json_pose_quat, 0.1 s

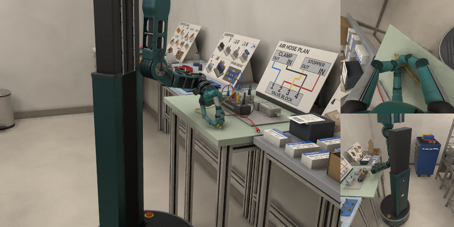R 316 38 28, 51 -51 -69, -49 49 -72, 2, tips 0 4 145, 10 6 152, -11 6 151. Base. Camera 760 -1366 535, -40 86 -31, 91 43 1
{"arm": {"position": [0.316, 0.038, 0.028], "rotation": [0.148, -0.351, 0.850, -0.363], "gripper": 0.002, "thumb": [0.000, 0.004, 0.145], "index": [0.010, 0.006, 0.152], "middle": [-0.011, 0.006, 0.151]}, "base": [0.000, 0.000, 0.000]}

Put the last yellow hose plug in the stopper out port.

{"arm": {"position": [0.316, 0.038, 0.043], "gripper": 0.037, "thumb": [0.000, 0.020, 0.132], "index": [-0.027, -0.015, 0.117], "middle": [0.025, -0.015, 0.118]}}
